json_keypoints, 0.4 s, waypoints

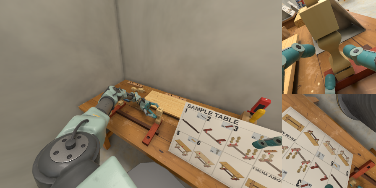R 353 -135 326, 0 0 -100, -37 93 0, 142, tips 0 -82 147, 71 41 147, -71 41 147. L 500 311 79, -1 -99 -13, -99 -1 14, 53, tips 0 32 146, 28 -16 147, -35 -18 148. Base. Head 45 35. Camera 89 63 583, 58 58 -57, 70 -71 0
{"right": {"points": [353.1, -135.4, 445.9, 382.7, -210.8, 325.9, 323.0, -60.1, 325.9], "thumb": [0.0, -81.8, 146.7], "index": [70.7, 40.8, 146.7], "middle": [-70.7, 40.8, 146.7]}, "left": {"points": [501.4, 430.4, 94.4, 463.7, 311.2, 83.6, 536.3, 311.7, 73.6], "thumb": [0.0, 32.4, 146.4], "index": [27.8, -15.7, 146.6], "middle": [-35.3, -17.9, 147.6]}, "base": [0.0, 0.0, 0.000], "head": [0.778, 0.605]}

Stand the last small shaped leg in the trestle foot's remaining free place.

{"right": {"points": [352.9, -135.5, 446.1, 382.5, -210.9, 326.1, 322.8, -60.2, 326.1], "index": [70.7, 40.8, 146.8], "middle": [-70.7, 40.8, 146.8]}, "left": {"points": [502.1, 452.6, 99.4, 466.7, 333.4, 88.6, 534.9, 333.9, 79.1], "thumb": [0.0, 32.9, 146.1], "index": [27.7, -16.0, 147.1], "middle": [-28.4, -15.8, 146.6]}}
